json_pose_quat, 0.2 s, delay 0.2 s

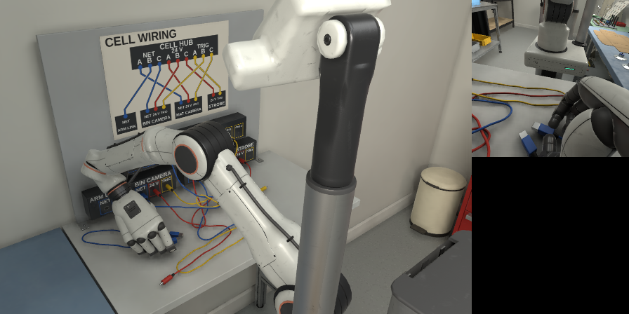R 537 50 3, -7 -42 -90, -99 16 0, 0, tips 24 50 153, 26 82 155, 9 62 99, -14 57 88, -30 56 80. Base. Camera -288 468 772, 69 -55 -47, -62 -79 1
{"arm": {"position": [0.537, 0.050, 0.003], "rotation": [0.169, 0.631, -0.744, 0.141], "gripper": 0.000, "thumb": [0.024, 0.050, 0.153], "index": [0.026, 0.082, 0.155], "middle": [0.009, 0.062, 0.099], "ring": [-0.014, 0.057, 0.088], "little": [-0.030, 0.056, 0.080]}, "base": [0.000, 0.000, 0.000]}

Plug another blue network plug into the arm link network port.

{"arm": {"position": [0.536, 0.051, 0.038], "rotation": [0.170, 0.631, -0.744, 0.141], "thumb": [0.024, 0.052, 0.153], "index": [0.026, 0.080, 0.155], "middle": [0.009, 0.062, 0.094], "ring": [-0.014, 0.058, 0.082], "little": [-0.030, 0.057, 0.075]}}
